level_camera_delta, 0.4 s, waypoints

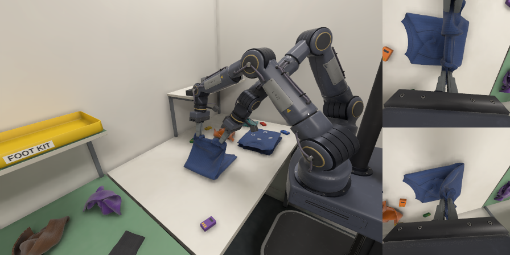R 110 401 725, -47 87 17, -64 -21 -74, 7. L 2 403 816, -14 98 -16, -64 -21 -74, 4. Base. Camera 563, -4 41 91, 100 9 0

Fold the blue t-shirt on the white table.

R499500498500500500501 L498500498500500500497 B500502500
